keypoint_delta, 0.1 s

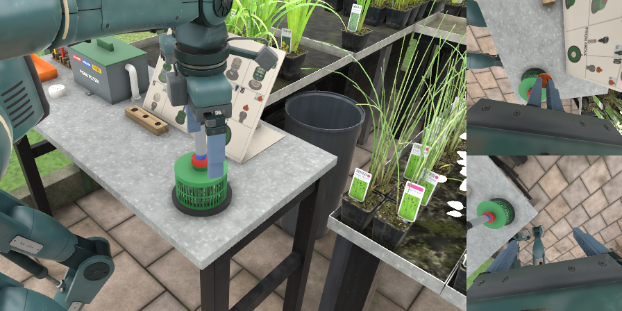R -35 332 486, 0 100 0, 32 0 -95, 110. L -88 407 820, 0 100 0, 91 0 41, 11. Base. Camera 1409, 1 58 81, 100 -2 0

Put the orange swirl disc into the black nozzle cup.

R500500500 L508461470495500497503500501 B500500500
